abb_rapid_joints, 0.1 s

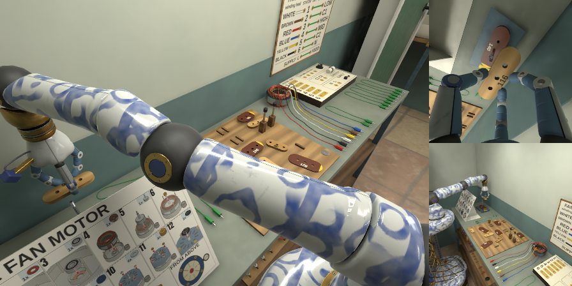R joints -8 76 23 14 -22 90 24, 709 120 175, 0 1 -100, 98 -19 0, 37, tips 0 -33 146, 18 15 144, -19 15 144. Torso joints 583. Base. Camera 201 230 632, 43 -62 -65, -82 -58 0
MoveAbsJ [-7.6,76.4,22.9,14.3,-21.8,90.1,23.9], vmax, fine, tool0;
g_MoveTo 37.1;
Set_thumb [0.0,-32.6,146.4];
Set_index [18.2,14.6,144.1];
Set_middle [-18.8,14.6,144.1];
Set_torso [583.4];
Set_base [0.0,0.0,0.0];

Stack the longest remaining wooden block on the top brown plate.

MoveAbsJ [-5.2,68.1,23.2,33.0,-21.3,80.9,28.4], vmax, fine, tool0;
g_MoveTo 22.2;
Set_thumb [0.0,-20.2,142.6];
Set_index [13.9,8.0,141.6];
Set_middle [-14.5,8.1,141.6];
